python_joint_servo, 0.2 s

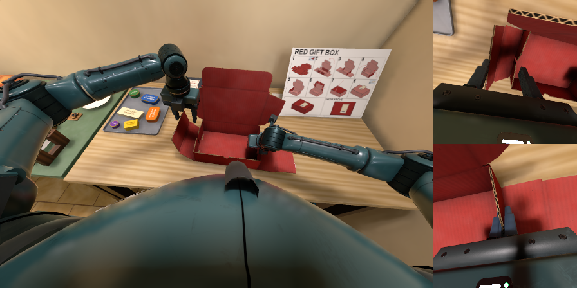R joints 57 37 -88 107 29 -73 79, 486 -124 18, 52 0 -85, 0 -100 0, 2. L joints 76 40 -78 101 76 -95 57, 477 170 151, 7 3 -100, -3 -100 -3, 56. Torso joints 395. Base. Head 7 55. Camera 100 10 533, 58 7 -81, 12 -99 0
right.servo_j([0.999, 0.646, -1.529, 1.865, 0.498, -1.272, 1.373])
right.gripper.move(0.002)
left.servo_j([1.328, 0.691, -1.354, 1.762, 1.321, -1.654, 1.003])
left.gripper.move(0.056)
torso.move(0.395)
base.move(0.000, 0.000, 0.000)
head.move(0.123, 0.952)

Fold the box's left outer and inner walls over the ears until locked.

right.servo_j([0.989, 0.641, -1.537, 1.854, 0.485, -1.260, 1.378])
right.gripper.move(0.000)
left.servo_j([1.306, 0.850, -1.327, 1.806, 1.308, -1.577, 0.893])
